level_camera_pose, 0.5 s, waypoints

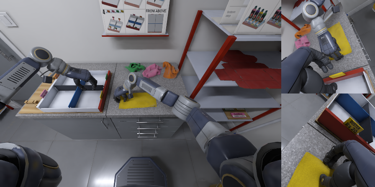R -134 618 416, 3 100 0, -100 3 0, 24, tips 15 28 124, 24 68 125, 6 67 125, -10 40 66, -21 39 59. L -296 449 389, 0 100 0, -97 0 -26, 30, tips 15 -24 124, 24 -69 126, 6 -69 125, -10 -40 66, -21 -39 60. Base. Head 0 52. Camera 633, 0 79 61, 100 0 0
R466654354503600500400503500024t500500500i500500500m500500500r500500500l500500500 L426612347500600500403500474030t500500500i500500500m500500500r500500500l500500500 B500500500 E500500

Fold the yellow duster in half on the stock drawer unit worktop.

R468656354505600500400505500000t504535486i498478494m499480493r500500494l501501495 L426613347500600500403500474030i500501500m500501500 B501500500
